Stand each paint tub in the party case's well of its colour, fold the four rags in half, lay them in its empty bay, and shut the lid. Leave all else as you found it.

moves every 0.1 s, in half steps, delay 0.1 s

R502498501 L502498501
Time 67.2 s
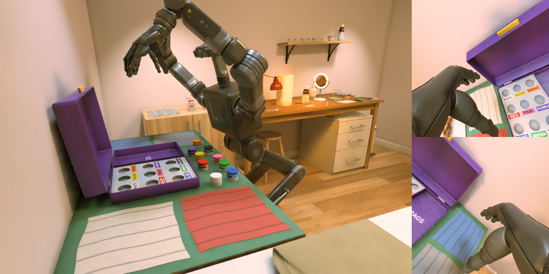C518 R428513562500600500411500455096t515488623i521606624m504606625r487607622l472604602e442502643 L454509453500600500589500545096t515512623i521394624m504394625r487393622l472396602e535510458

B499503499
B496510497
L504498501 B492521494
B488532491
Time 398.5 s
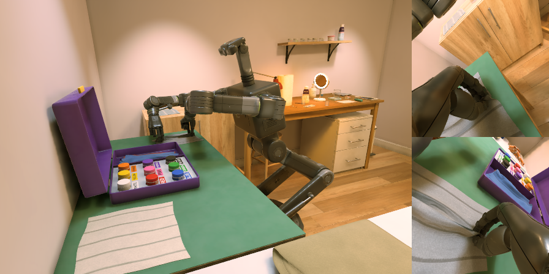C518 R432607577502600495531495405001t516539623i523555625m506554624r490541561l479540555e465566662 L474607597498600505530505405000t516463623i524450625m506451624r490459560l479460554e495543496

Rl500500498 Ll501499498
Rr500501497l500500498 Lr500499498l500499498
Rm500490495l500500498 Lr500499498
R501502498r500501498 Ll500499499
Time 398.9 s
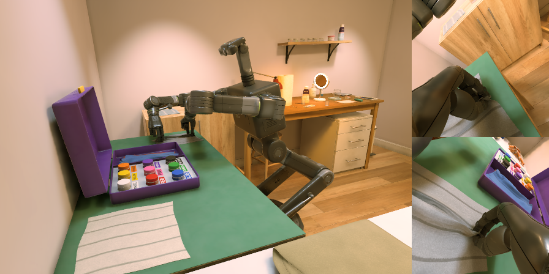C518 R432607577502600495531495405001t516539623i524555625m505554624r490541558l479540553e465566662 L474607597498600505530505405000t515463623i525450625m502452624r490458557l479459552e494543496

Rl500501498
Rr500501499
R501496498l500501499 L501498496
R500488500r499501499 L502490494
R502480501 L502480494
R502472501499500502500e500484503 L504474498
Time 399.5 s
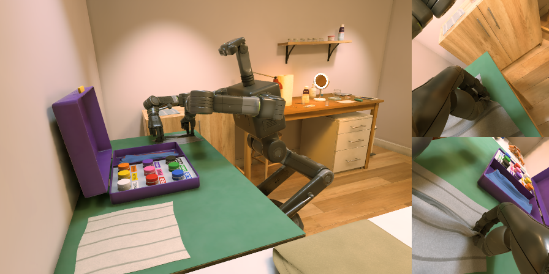C518 R431606577502600495531495405001t516539623i524555625m506554624r490543556l478542551e465565662 L474606597499600505530505405000t515463623i525450625m503453624r490457556l479458551e495542495

R502472501 L504472498
R502474501 L504474498
R502476501 L503474497
R500474500 L503476497
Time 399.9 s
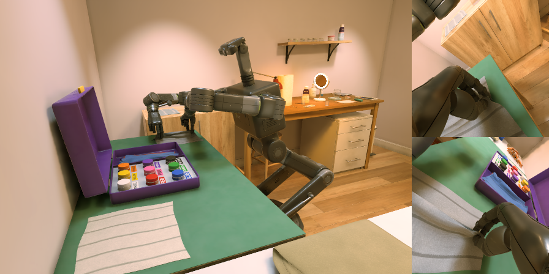C518 R431601577502600495531495405001t516539623i524556625m506554624r489543556l478542551e465562663 L474601596498600505530505405000t515463623i525450625m503454623r490457556l479458551e496539495

R502474501 L503474497
R502474501 L504474495e504484498
R502480501 L503480497
hold
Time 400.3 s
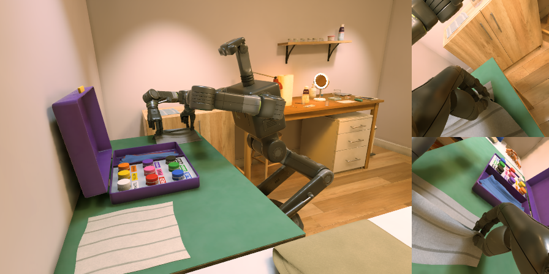C518 R431596578502600495531495405001t516539623i524556625m506554624r489543556l478542551e465561663 L474596596498600505530505405000t515463623i525450625m503454623r490457556l479458551e496536494

R501494498 L501496498
hold
hold
hold
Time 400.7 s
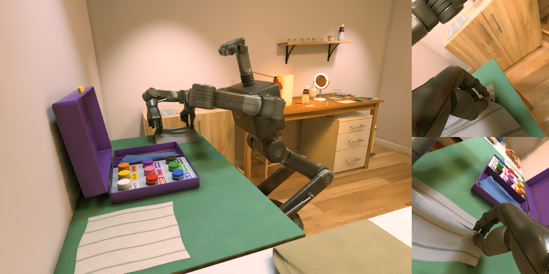C518 R431595578502600495531495405001t516539623i524556625m506554624r489543556l478542551e465561663 L474595596498600505530505405000t515463623i525450625m503454623r490457556l479458551e496536494

hold
hold
hold
hold
hold
hold
hold
hold
hold
R503498500
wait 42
R503488497 L503488497
R501478496502500501500 L501478496
R499464494 L501464493497500500500
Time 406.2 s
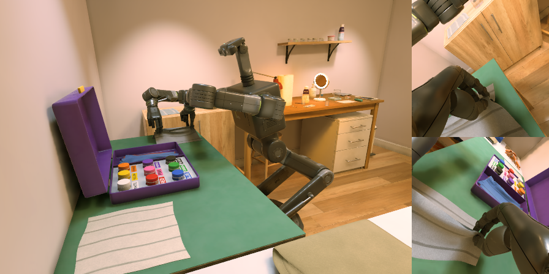C518 R431593577501600495531495405001t516539623i524556625m506554624r489543556l478542551e465560662 L474593595498600505530505405000t515463623i525450625m503454623r490457556l479458551e497536494

R498456493504500501500 L500456490
R498452493 L499452489498498499500
R498452490504500501500e491472482 L499452486497498497500
R496452486e491470480 L500452482
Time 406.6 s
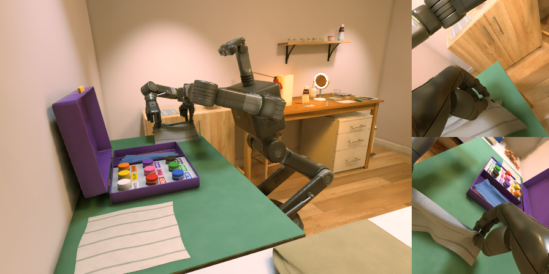C518 R430584576501600497531497405001t516539623i524555625m506554624r489543556l478542551e463555659 L474584593499600503531503405000t515463623i525450625m503454623r490457556l479458551e498532492

R495452481504500501500 L498452477497500500500
R496452473 L496452471
R495456468 L495456465498500499500e513488477
R494458464502502501500 L496460458498500499500e515488476
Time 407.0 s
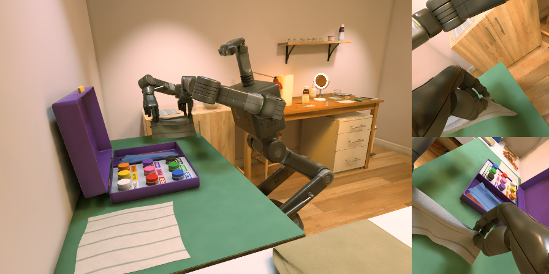C518 R429575572501600499531499405001t516539623i524555625m506554624r489543556l478542551e461550653 L472575587500600501531501405000t515463623i525450625m503454623r490457556l479458551e501529488

R495464459 L496464455e518490468
R496472455502500501500 L497472451e516502464
R497478451 L498478446498500499500e518504463
R498488449 L499488445
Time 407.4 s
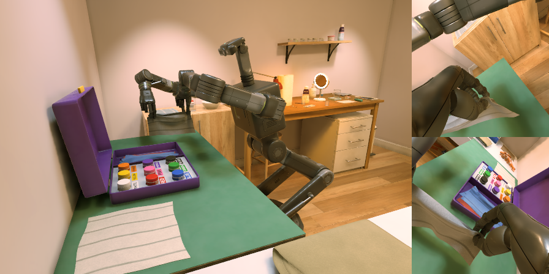C518 R427570563500600500531500405001t516539623i524555625m506554624r489543556l478542551e458546644 L471569577500600501531501405000t515463623i525450625m503454623r490457556l479458551e505528481

R497490451 L498490449
R499494460 L499494460
R500494472 L501496470
R501496486 L503498484
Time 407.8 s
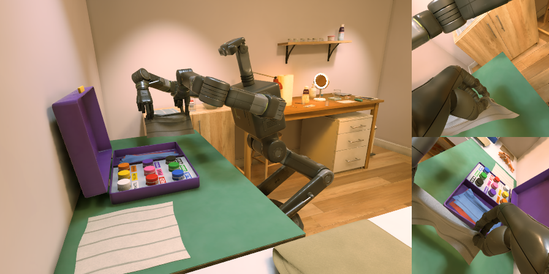C518 R426568554500600500531500405001t516539623i524555625m506554624r489543556l478542551e457545636 L471568569500600500531500405000t515463623i525450625m503454623r490457556l479458551e508530475

hold
hold
hold
hold
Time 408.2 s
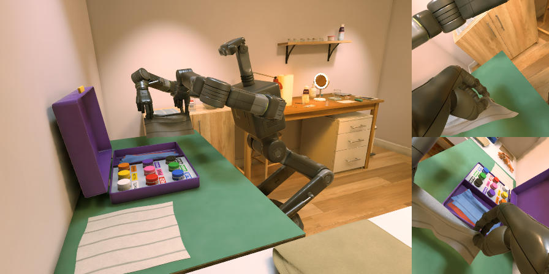C518 R426568554500600500531500405001t516539623i524555625m506554624r489543556l478542551e457545635 L471568568500600500531500405000t515463623i525450625m503454623r490457556l479458551e508530474

hold
hold
hold
B501500500
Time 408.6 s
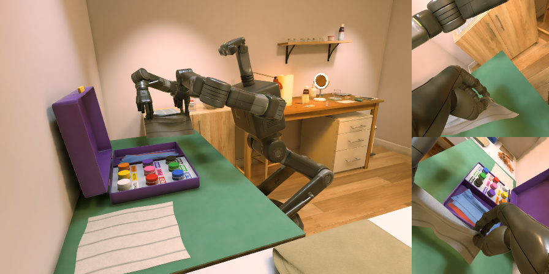C518 R426568554500600500531500405001t516539623i524555625m506554624r489543556l478542551e457545635 L471568568500600500531500405000t515463623i525450625m503454623r490457556l479458551e508530474

B508500500
B520500499
B533499499
L493502496500500500500 B543499499
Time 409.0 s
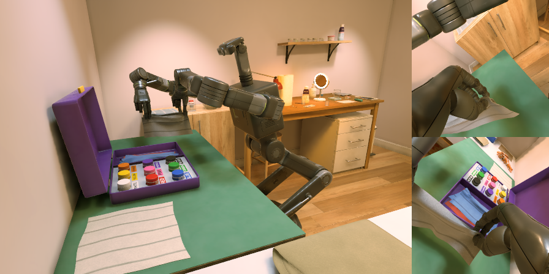C518 R420568552500600500530500405001t516539623i524555625m506554624r489543556l478542551e450545633 L464568566500600500531500405000t515463623i525450625m503454623r490457556l479458551e501530472

B548499499
B547499499
B542499499
B533499499
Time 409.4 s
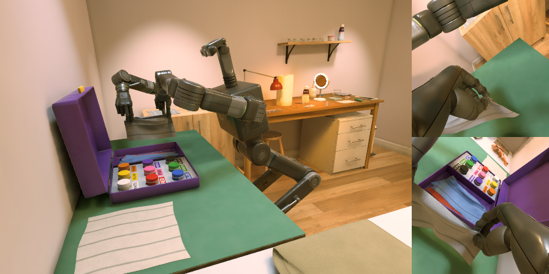C518 R399569546500600500530500405001t516539623i524555625m506554624r489543556l478542551e431545628 L444569560500600500531500405000t515463623i525450625m503454623r490457556l479458551e481530467

B520500499
hold
hold
hold
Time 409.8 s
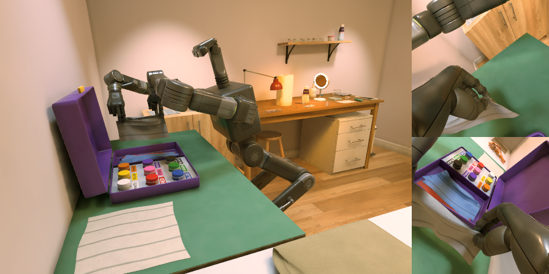C518 R395568545500600500530500405001t516539623i524555625m506554624r489543556l478542551e426545627 L440568559500600500530500405000t515463623i525450625m503454623r490457556l479458551e477529465

hold
hold
hold
hold
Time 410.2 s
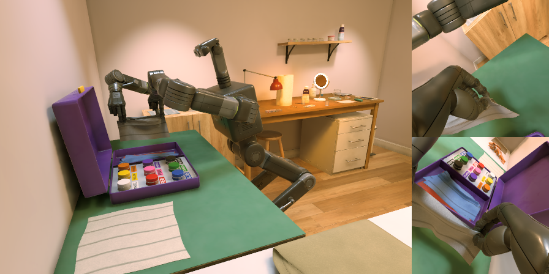C518 R395569545500600500530500405001t516539623i524555625m506554624r489543556l478542551e426545626 L439568559500600500531500405000t515463623i525450625m503454623r490457556l479458551e477530465

hold
L503498500
hold
R501500498
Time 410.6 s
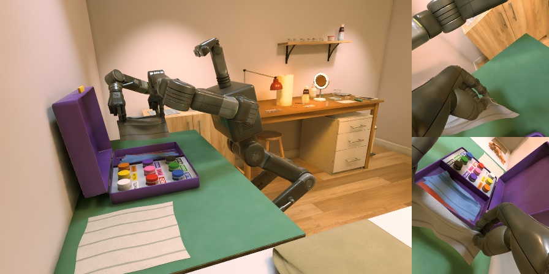C518 R395568545500600500530500405001t516539623i524555625m506554624r489543556l478542551e426545627 L439568559500600500530500405000t515463623i525450625m503454623r490457556l479458551e477530465

hold
hold
hold
hold
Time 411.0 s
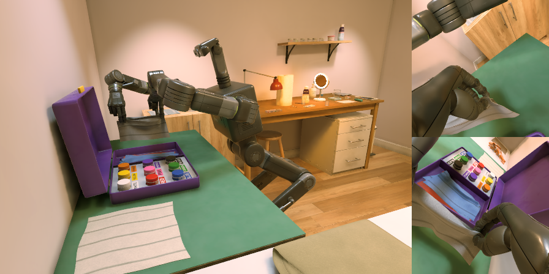C518 R395569545500600500530500405001t516539623i524555625m506554624r489543556l478542551e426545627 L439568559500600500530500405000t515463623i525450625m503454623r490457556l479458551e476530465

hold
hold
hold
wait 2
R505504494 L506504492
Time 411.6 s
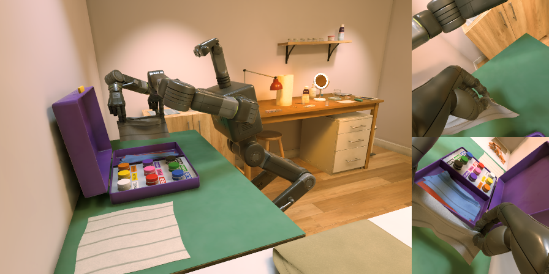C518 R395569545500600500530500405001t516539623i524555625m506554624r489543556l478542551e426545627 L439568559500600500530500405000t515463623i525450625m503454623r490457556l479458551e477530465

R508512484 L508512484
R512520473 L510522475
R512524466500498500500 L513526469
R514526465 L514528465
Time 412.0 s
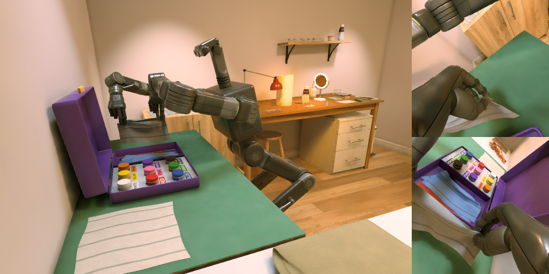C518 R397573540500600500530500405001t516539623i524555625m506554624r489543556l478542551e426547624 L441573555500600500531500405000t515463623i525450625m503454623r490457556l479458551e479533461

R514526465 L515526463
R515524463 L515524463
R515520463 L513520462
R515520460 L513520462e525512469
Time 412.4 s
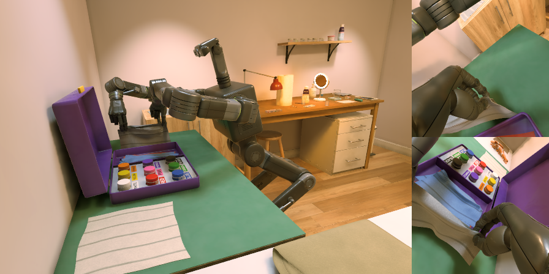C518 R399578533500600500531500405001t516539623i524555625m506554624r489543556l478542551e425549619 L444578547500600500530500405000t515463623i525450625m503454623r490457556l479458551e483537454

R513520462 L513520462
R515520463 L516520461
R515520463499500502500e499504473 L516520461
R515522463 L513522462
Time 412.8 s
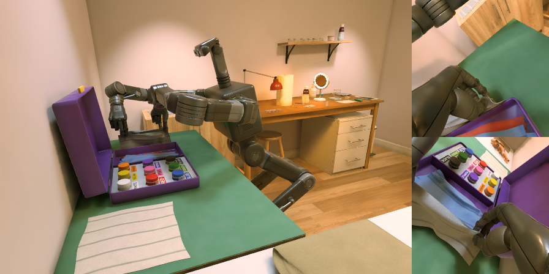C518 R402583525500600500531500405001t516539623i524555625m506554624r489543556l478542551e425551614 L446583539500600500531500405000t515463623i525450625m503454623r490457556l479458551e489540447

R514522465 L514524465
R514526465 L512526466
R512526466 L512526466
R511526468 L512526466
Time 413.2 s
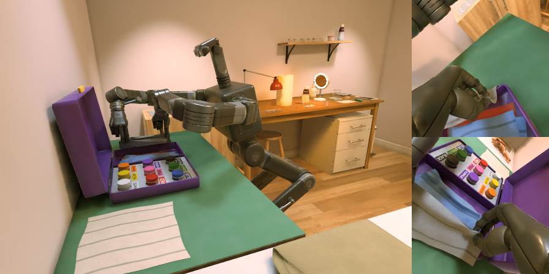C518 R404588517500600500531500405001t516539623i524555625m506554624r489543556l478542551e425553608 L449588531500600500530500405000t515463623i525450625m503454623r490457556l479458551e495545442

R511524470 L512526466
R513526472 L512526466
R512526473 L512526466e532512480
R510524472 L514524465
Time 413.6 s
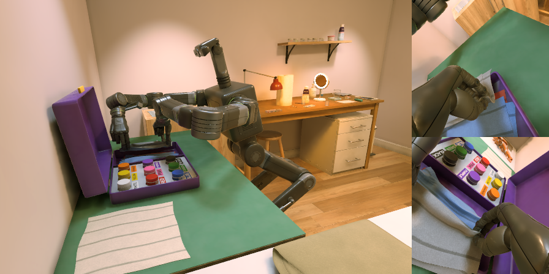C518 R406594511500600500531500405001t516539623i524555625m506554624r489543556l478542551e426556603 L451594524500600500530500405000t515463623i525450625m503454623r490457556l479458551e501549438

R511520470 L515522463
R515518466 L515520463
R514514465 L513516462
R511512468 L511510468
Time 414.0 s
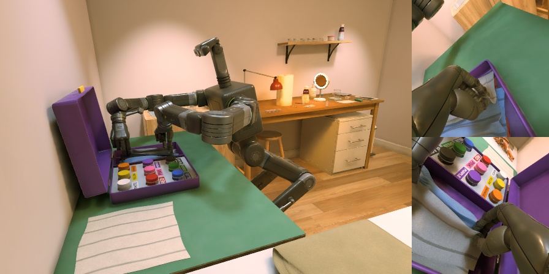C518 R409598503500600500531500405001t516539623i524555625m506554624r489543556l478542551e427558597 L454599516500600500530500405000t515463623i525450625m503454623r490457556l479458551e509552434

R509508476 L509506476
R506502489e501496483 L506502489
R503498500
hold
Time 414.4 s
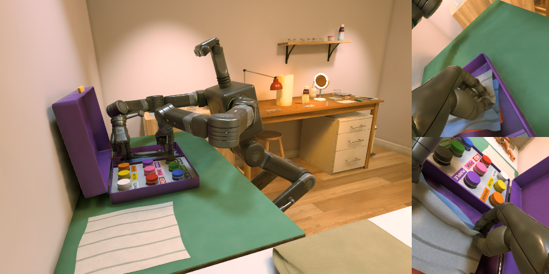C518 R410600500500600500531500405001t516539623i524555625m506554624r489543556l478542551e428558594 L455600512500600500530500405000t515463623i525450625m503454623r490457556l479458551e512553432

hold
L502498501
R502498501
hold
L500498503
hold
L502498504
hold
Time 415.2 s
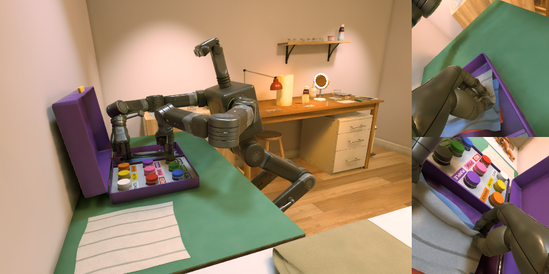C518 R410600500500600500531500405001t516539623i524555625m506554624r489543556l478542551e428558594 L455600512500600500530500405000t515463623i525450625m503454623r490457556l479458551e512553432

hold
L500498503
R502496501t501516494i498491497m500492496r500500501l500500501 L502498501t502484494i496508497m503505497
R503496497t500504498i499500499m500501499r501498503l500500503 L503498497t501495498i499498500m503495500r500501504l501502502
R504496495t499491501i500509501m500511501r501498506l501498506 L504498495t500507501i500487501m503483502l501502506
R505498494t499486501i500513500m500514501l501498507 L505498494t500512501i501483500m501483501r500502505l500502505
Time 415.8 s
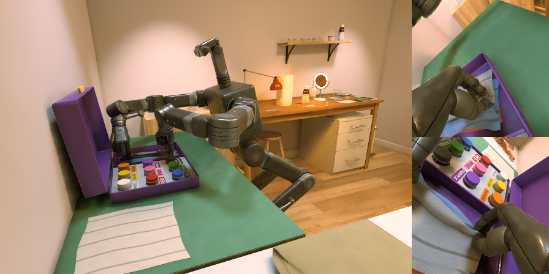C518 R410600499500600500531500405003t516539623i523557625m506556624r490541559l478541554e428558593 L455600512500600500530500405000t516462623i524447626m506448624r490458559l479460554e513553432

R505498494t499484502i500512501m500514501 L504498495t499515502i499483500m500482501l500501503
R504498493t499492501i500506500m500507500r500500502l500499503 L502498494t500508501i499491499m500491500r500500502l500500502
R502496494m500502500r500500502 L502498494r500500502l500500502
R504496495 L504498495
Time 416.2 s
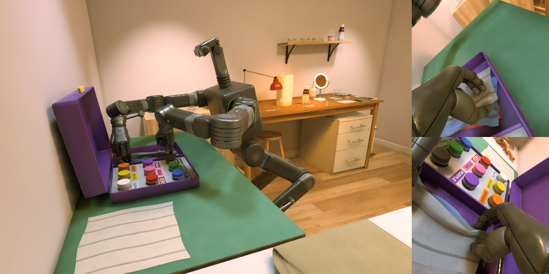C518 R410600497500600500531500405029t515525625i523568625m506569625r491541563l478539559e428558591 L455600510500600500530500405029t515475624i524431625m506431625r490459563l479461558e514553431

R504496495r500500502 L504496495r500500502l500500502
R505498494r499500502 L505496494r500500502
R505498494 L505498494
R505498494r500500501 L504498495r500500502
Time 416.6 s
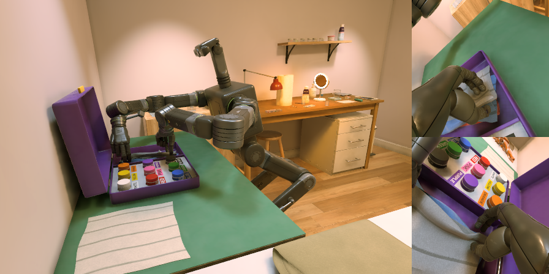C518 R411600496500600500531500405029t515525625i523568625m506569625r490541565l478539559e429558590 L456600508500600500531500405028t515475624i524431625m506431625r490459565l479461559e516554431

R503496497 L503498497
hold
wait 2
R502498501
hold
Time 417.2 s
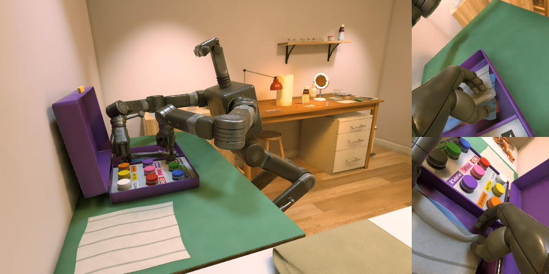C518 R411599495500600500531500405029t515525625i523568625m506569625r490541566l478539559e429558589 L456600508500600500530500405028t515475624i524431625m506431625r490459566l479461560e517554431

R502490504 L499490504497500500500
R499480507498500499500 L499480507494500498500
R495474512494500498500 L495474512493498496500e477476509
R494476516493502496500 L494476516490498497500
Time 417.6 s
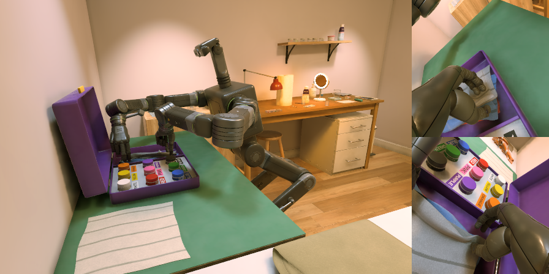C518 R411597496501600498531498405029t515525625i523568625m506569625r490541566l478539559e429557590 L456597509501600497531497405028t515475624i524431625m506431625r490459566l479461560e514551432

R493484521491502498500 L491484524487500497500
R492492522491500498500 L487492531487500497500
R490498525491500498500 L486498535488500495500
R488498527493500496500 L486500535488500495500
